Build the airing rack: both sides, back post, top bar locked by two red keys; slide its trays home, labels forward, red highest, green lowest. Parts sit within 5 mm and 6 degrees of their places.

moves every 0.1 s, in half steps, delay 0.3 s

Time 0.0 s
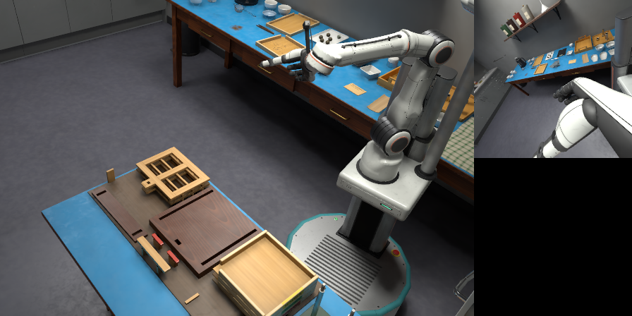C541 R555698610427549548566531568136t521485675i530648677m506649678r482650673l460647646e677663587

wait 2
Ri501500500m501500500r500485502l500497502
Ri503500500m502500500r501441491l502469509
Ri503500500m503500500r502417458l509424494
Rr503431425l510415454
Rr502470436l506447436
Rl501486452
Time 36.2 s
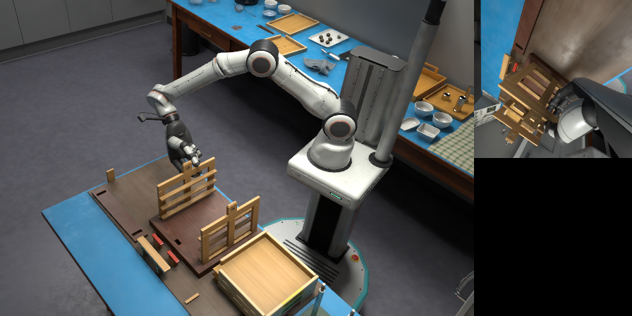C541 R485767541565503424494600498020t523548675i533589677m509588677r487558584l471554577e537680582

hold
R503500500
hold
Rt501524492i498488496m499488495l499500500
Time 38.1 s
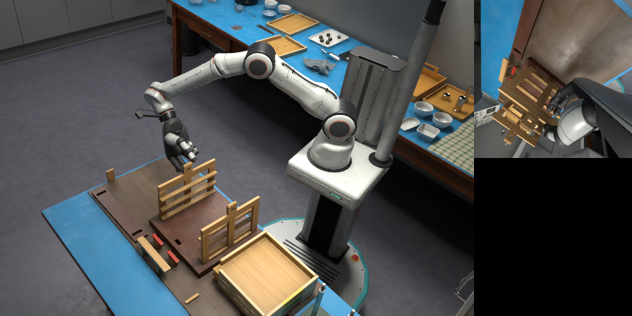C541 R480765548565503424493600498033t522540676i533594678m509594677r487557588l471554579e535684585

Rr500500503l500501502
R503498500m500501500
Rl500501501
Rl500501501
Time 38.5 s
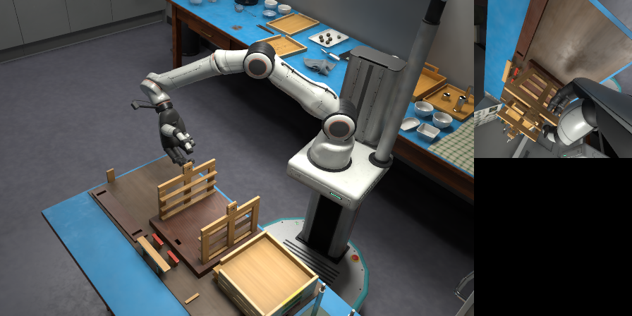C541 R478761550565503424493600498035t522538676i533595678m509595678r486557593l470554582e535684586

Rt499494502i500508502m500495497
Rt499478503i497525503m499477480
Rt499462502i494536502m499470457l501500501
Rt501460498i491539497m500475442
Rt501468496i492528495m501490453
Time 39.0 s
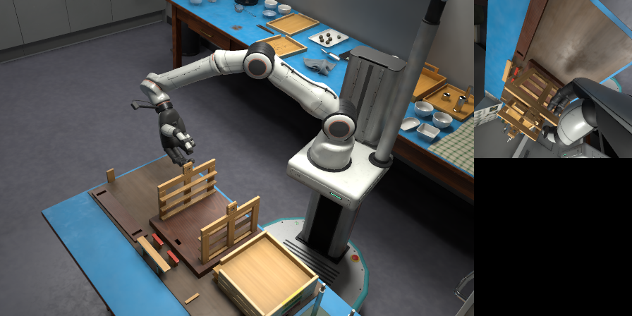C541 R478761550565503424493600498045t521530678i533606681m508586671r486557594l469555584e535684586

Ri494514496m501497478
Rt500492498m501499492
Ri499502499m501501496
hold
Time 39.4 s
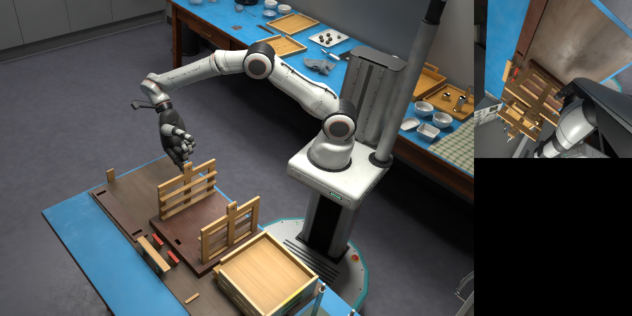C541 R478761550565503424493600498096t522487676i523647677m508561610r486557594l470555584e535684586

hold
hold
hold
hold
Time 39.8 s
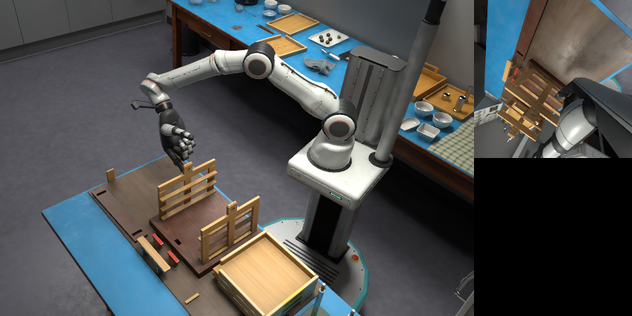C541 R478761550565503424493600497100t522484675i522649676m509562606r486557594l470555584e535684586

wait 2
R496482492498498506500t500508501i500490502
R488466483495494516500t500514501i500485502
R475450464490486533500t500516501i500483501
R462442447485482546500t500513500i500487500
R453444430484478555500t500513500i500488500
R450452423483476560500t500514500i500487500
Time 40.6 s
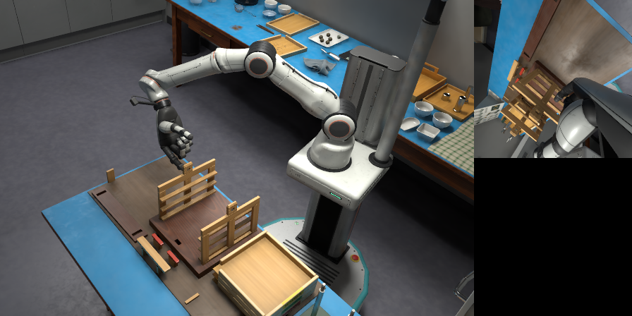C541 R475755546568508428481598492078t522498676i522633678m509562606r486557594l470555584e536682584

R449464417480476563500t500514500i500487500
R451476416479478562500t500511500i500488500
R453490412479478562500t500510500i500488500
R454502411479478562500t500509500i500488500
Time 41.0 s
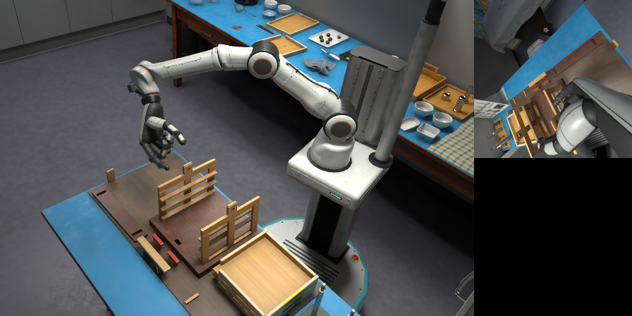C541 R464746530573531439444578472053t522515676i522616678m509562606r486557594l470555584e538679576

R457520413479480562500t500509500i500488500
R461534416480482560500t500509500i500488500
R468550419481482556500t500510500i500495500
R475564426483484550500t500510500i500495500
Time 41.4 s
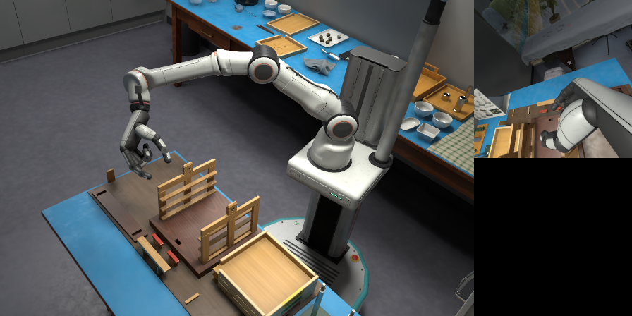C541 R453748511565554447424540449033t522527677i522601678m509562606r486557594l470555584e536680570

R481578436486490539500t500503499i500495499m499500499r500500499
R485584446490494527500t501513497i502482496m500500496r500501496l500501497
R492594457494498515500t499502500i499500500m499500500r499500500l500501500
R498600466t500507499i500495499m500499500r500500499l500501500
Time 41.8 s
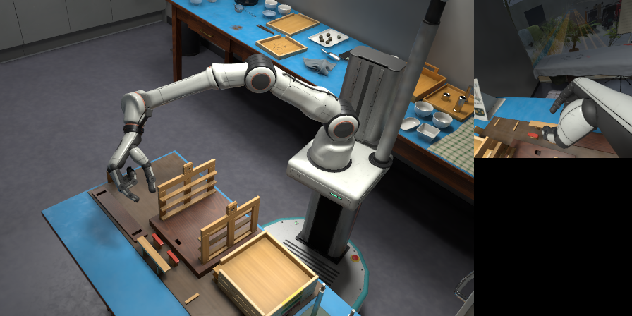C541 R445762494550569448425505435018t522538676i522593678m509562605r486557594l470555584e533686564

R504598478t501516496i502487496m500500497r500501497l500500498
R508590489t499498501i499506501m500500501r500500501l500499501
R509572494
R508550499t499488503i498514503l501500502
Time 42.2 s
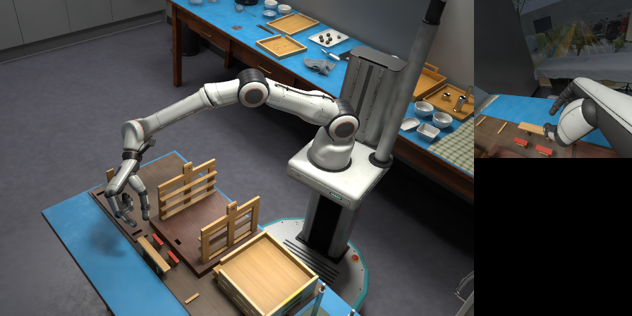C541 R444783486547570447426499433002t522548674i523581675m509562603r486557591l469556583e528698560

R504522501
hold
hold
R504498501
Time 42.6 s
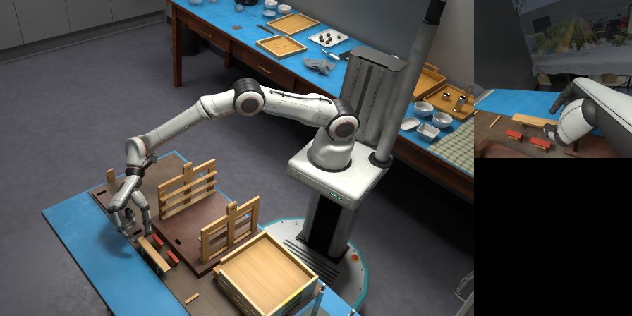C541 R444794486547570446425499434015t521540676i522592678m509562606r486557594l470555584e526704559

Rm499500500
R503500500
R502514501502500501500
R503526502
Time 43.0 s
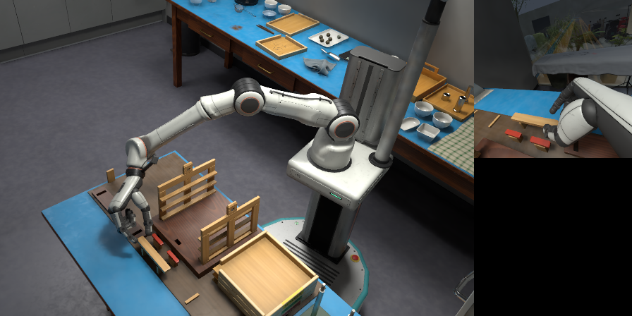C541 R445794486546570446425499434016t521540676i522592678m509562606r486557594l470556584e526703559

R504528501i501500500
R503520500
R503508500502502501500m499500500
hold
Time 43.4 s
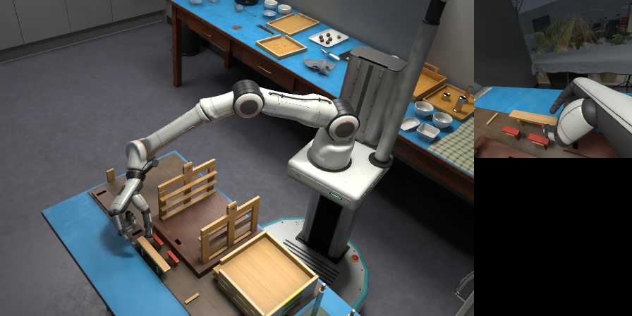C541 R445799486546571447425499434016t521540676i522592678m508562606r486557594l470556584e526706559

Ri500501500
R502498501m499500500
Rt500502500i500499500
Rt500508500i501494500
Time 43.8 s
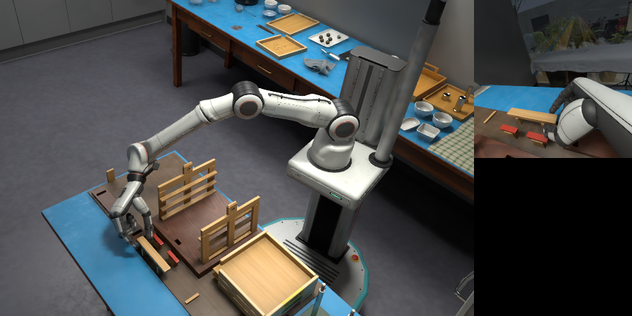C541 R444801486546571447425499434016t521540676i524592678m507562606r486557594l470556584e526706559

Rt500501500i500501500
Rt500506499i501496499m499500498r500500499l500500499
Rt500503500i500498500m500499500r500500501l500500501
Ri499496500m500499500l500500501
Rt500501500i498501500m501500500r501500500l501500500
Rt501507498i500495498m501500496r500500496l501501497
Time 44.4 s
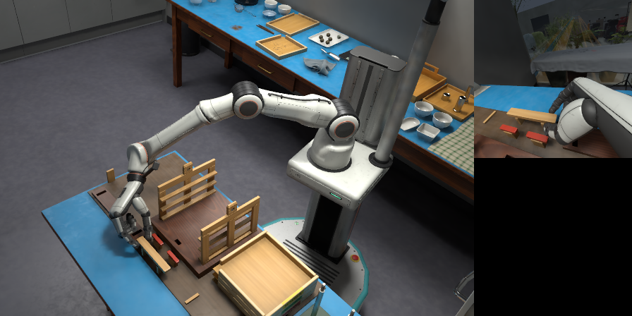C541 R444801486546571447424499434009t521545676i525588677m506562605r486557593l470556584e526706559

Rt501513496i501489496m501500495l501501496
Ri501488496m501500495r500500496l501501496
Rt501513496i501487496m501500496r500500496l501501496
Ri500487496m501500496r500500496
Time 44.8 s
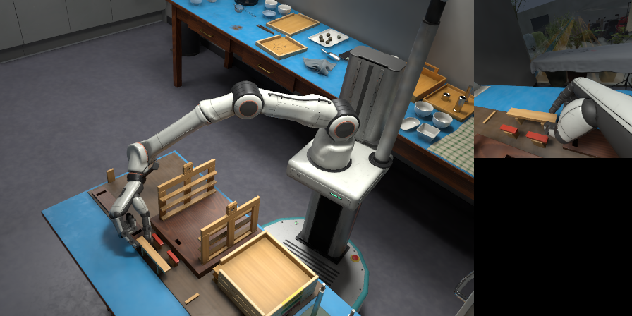C541 R444801486546571447424499434006t522547676i524588677m508562602r486557591l470556582e526706559

Rm501500496r500501496l500500497
Rm500500496r500501496l500500497
Rm500500496r500501496l500501497
R503496500m500500496r499501496l500501497
